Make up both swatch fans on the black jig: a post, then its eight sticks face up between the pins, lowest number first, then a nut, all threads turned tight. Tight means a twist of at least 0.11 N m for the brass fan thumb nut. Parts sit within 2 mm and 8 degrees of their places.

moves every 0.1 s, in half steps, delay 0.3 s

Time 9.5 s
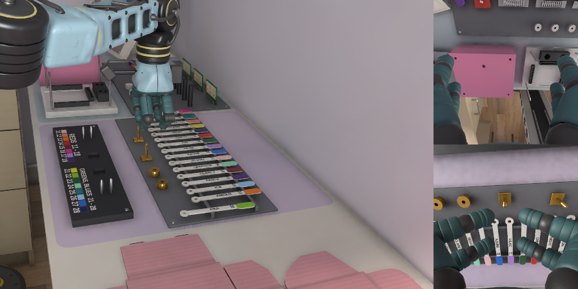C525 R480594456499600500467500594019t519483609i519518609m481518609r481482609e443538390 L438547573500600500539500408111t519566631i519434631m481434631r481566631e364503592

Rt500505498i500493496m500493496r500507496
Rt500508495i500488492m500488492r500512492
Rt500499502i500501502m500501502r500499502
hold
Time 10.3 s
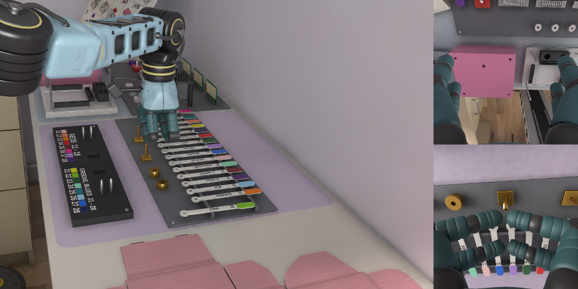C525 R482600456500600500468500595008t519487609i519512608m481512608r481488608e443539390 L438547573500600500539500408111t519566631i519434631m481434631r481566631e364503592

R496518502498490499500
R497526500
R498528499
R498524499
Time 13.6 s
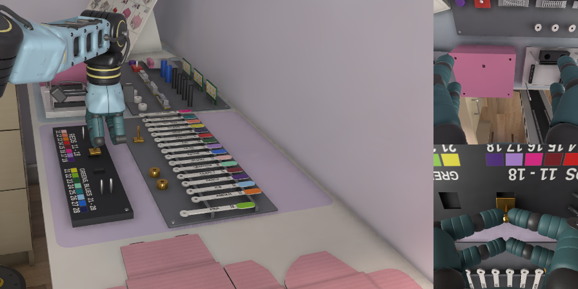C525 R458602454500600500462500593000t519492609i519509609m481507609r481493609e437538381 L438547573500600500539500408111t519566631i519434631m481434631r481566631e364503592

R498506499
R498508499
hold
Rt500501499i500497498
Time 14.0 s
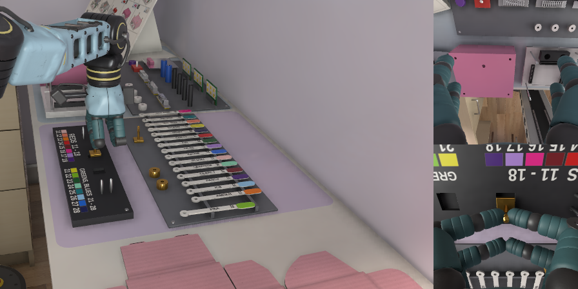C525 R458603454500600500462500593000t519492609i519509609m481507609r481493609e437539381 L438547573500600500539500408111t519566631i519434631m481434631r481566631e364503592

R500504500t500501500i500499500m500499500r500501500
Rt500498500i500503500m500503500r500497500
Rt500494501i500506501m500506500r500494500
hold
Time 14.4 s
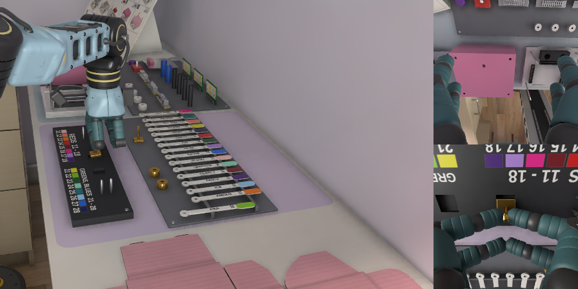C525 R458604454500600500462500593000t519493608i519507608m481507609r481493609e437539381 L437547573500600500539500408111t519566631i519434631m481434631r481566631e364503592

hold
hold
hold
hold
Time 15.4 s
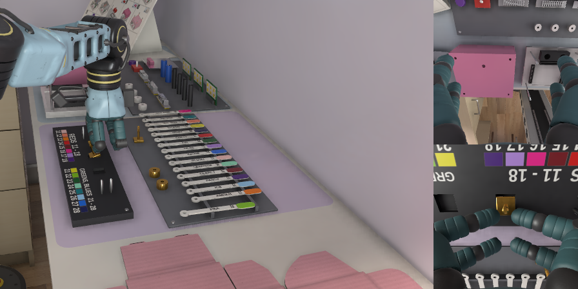C525 R459604454500600500462500593010t519487609i519513609m481513609r481487609e437539381 L438547572500600500539500408111t519566631i519434631m481434631r481566631e364503592

R676488484
R654506486501502498500
R617524488
R570532492
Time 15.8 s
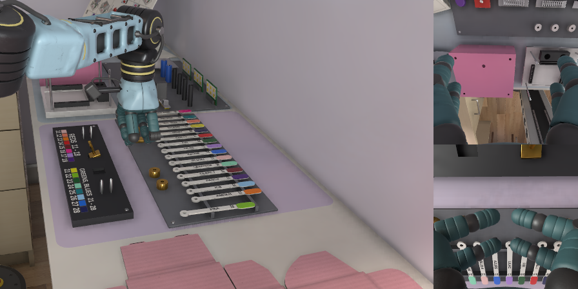C525 R480599452499600500462500593010t519487609i519513609m481513609r481487609e442538388 L438547573500600500539500408111t519566631i519434631m481434631r481566631e364503592

R535534494
R512526497
hold
hold
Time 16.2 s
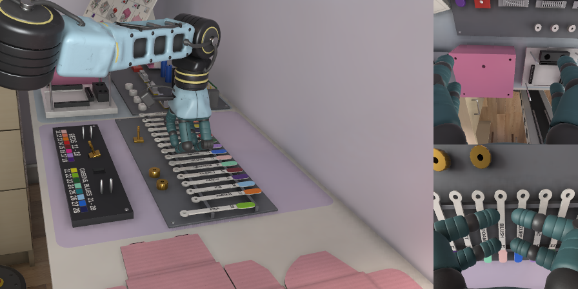C525 R498602451499600500463499593010t519487609i519513609m481513609r481487609e445539396 L438548573500600500539500408111t519566631i519434631m481434631r481566631e364503592

hold
hold
hold
R498506499
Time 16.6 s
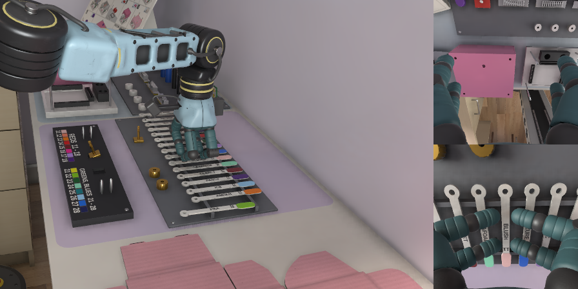C525 R499605451500600500463500593010t519487609i519513609m481513609r481487609e445540397 L438547573500600500539500408111t519566631i519434631m481434631r481566631e364503592

R497512498
R497514498
R496512499t500505499i500495499m500495500r500505500
R497508500
Rt500505500i500495500m500495500r500505500
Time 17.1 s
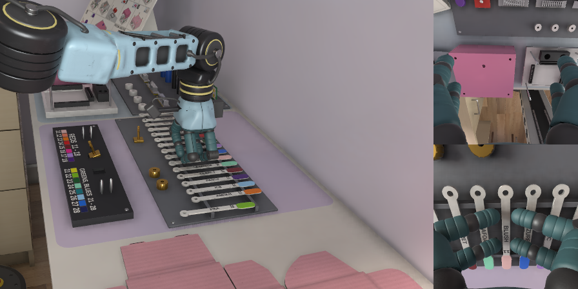C525 R499606451500600500463500593010t519487609i519513609m481513609r481487609e445540397 L438547573500600500539500408111t519566631i519434631m481434631r481566631e364503592

Rt500505500i500495500m500495500r500505500
R498502499t500499500i500499500m500499500r500501500
Rt500501499i500497498m500497498r500503498
R498502499500498500500t500502497i500496496m500495496r500505496
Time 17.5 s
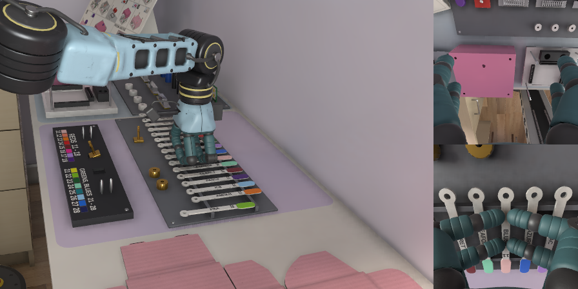C525 R499607451500600500463500593000t519492609i519508609m481508609r481492609e445541397 L437547573500600500539500408111t519566631i519434631m481434631r481566631e364503592

R492490501500494500500t500503498i500496497e502490497
R480476502500484500500
R455458508500460500500
R423448513500434500500
R390454520499404502500
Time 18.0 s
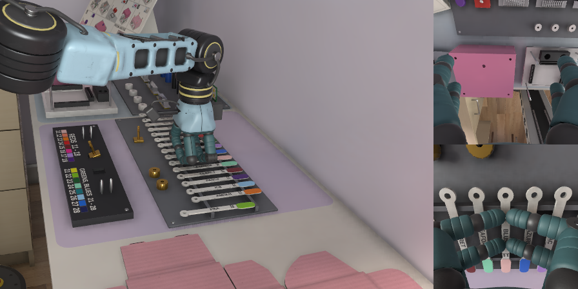C525 R498606451500600500462500592000t519492608i519508609m481508609r481492609e445540396 L438548573499600500539500408111t519566631i519434631m481434631r481566631e364503592

R365468526499380502500
R347484529499362502500
R340492532499354502500
R344498530499358502500
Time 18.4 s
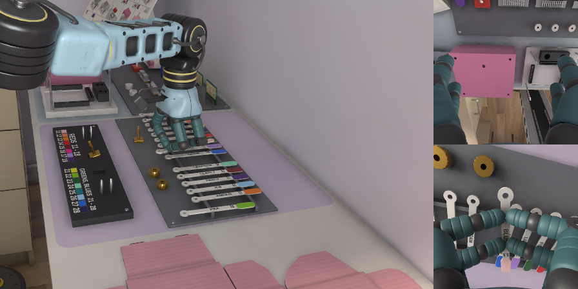C525 R487599453501600500431500573000t519492608i519508609m481508609r481492609e443537389 L438547572500600500539500408111t519566631i519434631m481434631r481566631e364503592

R355500528499370502500
R381504521499396502500e498500496
R411506516500422503500
R447506509500452503500
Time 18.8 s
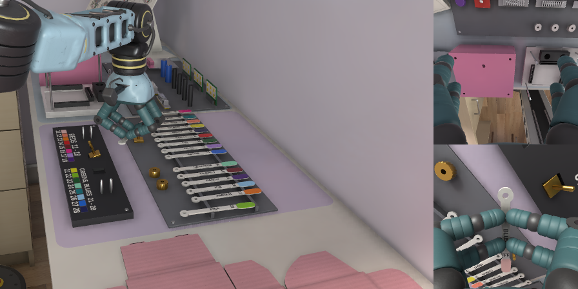C525 R463598458501600500400501506000t519492608i519508609m481508609r481492609e440537384 L438547573499600500539500408111t519566631i519434631m481434631r481566631e364503592

R471504505
hold
hold
hold
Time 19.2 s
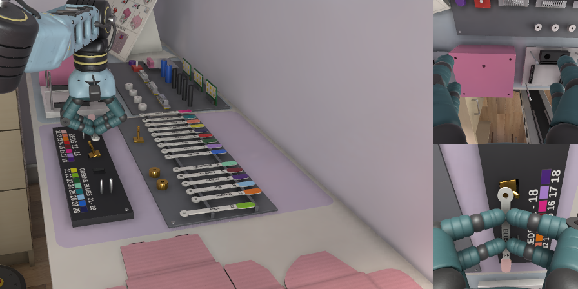C525 R450599460501600500406501465000t519492608i519508609m481508609r481492609e440537384 L438547573500600500539500408111t519566631i519434631m481434631r481566631e364503592

hold
R498502499500498500500
R498506499
R498510499
R498514499
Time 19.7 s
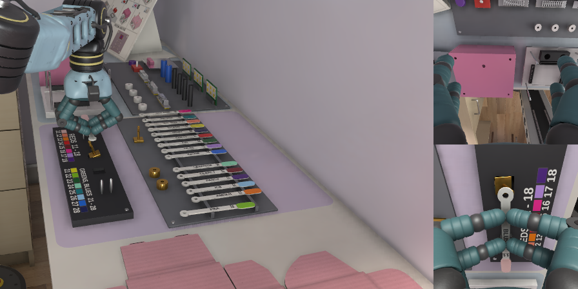C525 R449599460500600500407500463000t519492608i519508609m481508609r481492609e440537384 L438547573500600500539500408111t519566631i519434631m481434631r481566631e364503592

R498522499
R498532499
R498536499
R498536499t500503498i500497499m500498498r500502498
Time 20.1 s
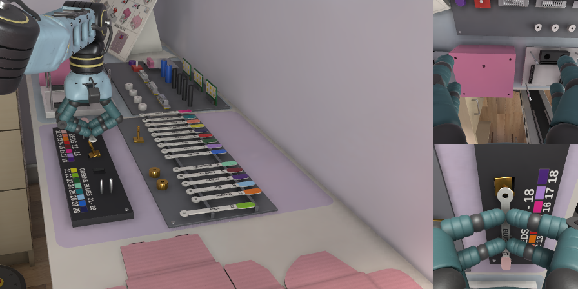C525 R449601460500600500407500462000t519492609i519508608m481506608r481494608e440537385 L437547573500600500539500408111t519566631i519434631m481434631r481566631e364503592

R498524499t500501500i500499500m500499500r500501500
R497518498t500499500i500501500m500501500r500499500
Rt500497500i500504501m500504502r500497500
hold
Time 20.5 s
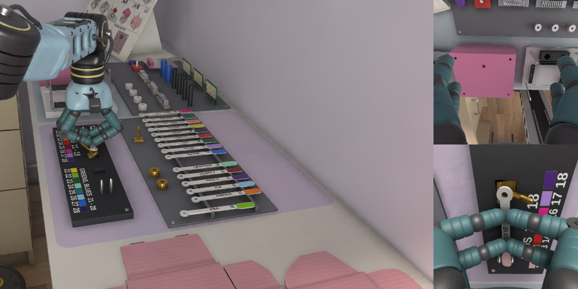C525 R449605460500600500408500462000t519491609i519507607m481506607r481494608e440539385 L438547573500600500539500408111t519566631i519434631m481434631r481566631e364503592

Rm500505503r500498500
hold
hold
Rm500501500
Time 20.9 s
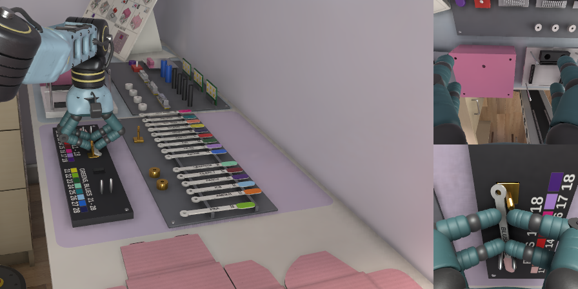C525 R449607460500600500408500462006t519488609i519510608m481507607r481491607e440539385 L438548573500600500539500408111t519566631i519434631m481434631r481566631e364503592

R498502499500498500500t500499500i500501500m500502500r500497501
R500500500500494500500
R503500500500488500500r500496502
R506500499500482500500t500499500
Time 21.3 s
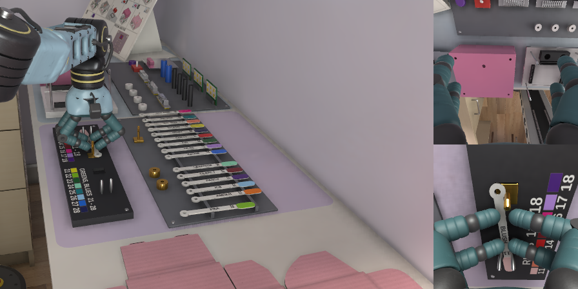C525 R449607460500600500408500461008t519487609i519511608m481511608r481490607e440539385 L438547573500600500539500408111t519566631i519434631m481434631r481566631e364503592

R504500501500480500500r500499501
R503502500r500501500
R500504500t500504500i500496501m500496501r500504500
R500504500500496500500r500504501
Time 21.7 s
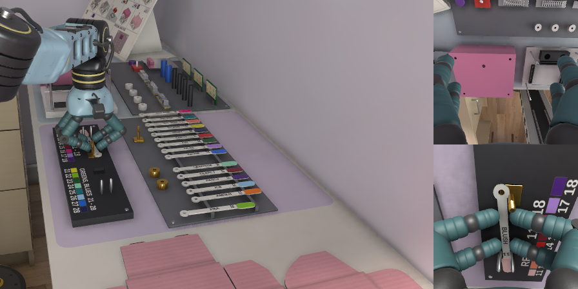C525 R450607460500600500412500453009t519486609i519512608m481512608r481488609e440539386 L438547573500600500539500408111t519566631i519434631m481434631r481566631e364503592

Rt500504501i500496501m500496501r500499501
R498502499t500504501i500496501m500496501
Rt500501500i500500501m500500501r500500501
Rt500501499i500498499m500498499r500503499
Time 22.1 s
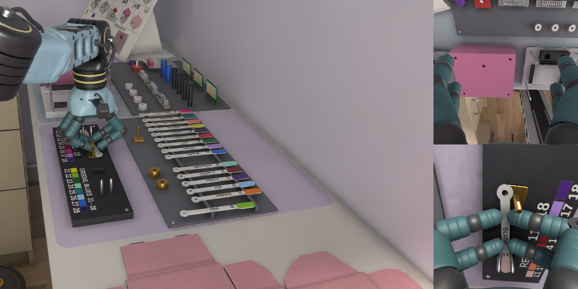C525 R450607460500600500413500451002t519490609i519508609m481508608r481491608e440539386 L437547573500600500539500408111t519566631i519434631m481434631r481566631e364503592

Rt500501498i500497497m500497497r500506497
Rt500502498
Ri500496498r500504498
R498500499t500503499i500496498m500496498
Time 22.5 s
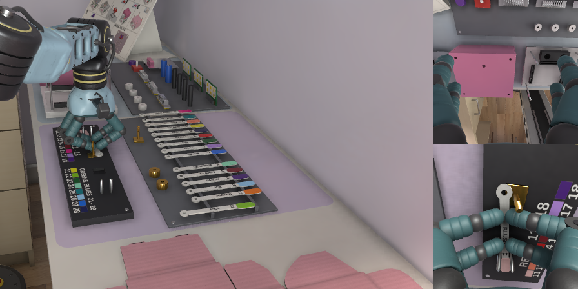C525 R450607460500600500413500451000t519491608i519507608m481507608r481491608e440539386 L437548573500600500539500408111t519566631i519434631m481434631r481566631e364503592

R498496499
R498488499
R498480499
R498470499
R498466499
R498466499
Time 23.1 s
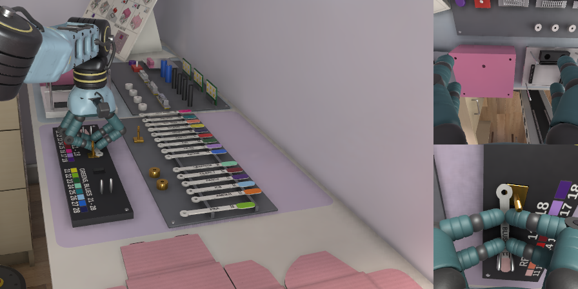C525 R450606460500600500413500451000t519491609i519507609m481507609r481491609e440539386 L438548573500600500539500408111t519566631i519434631m481434631r481566631e364503592

R498468499
R498476499
R498482499500502500500
R496490499500508500500
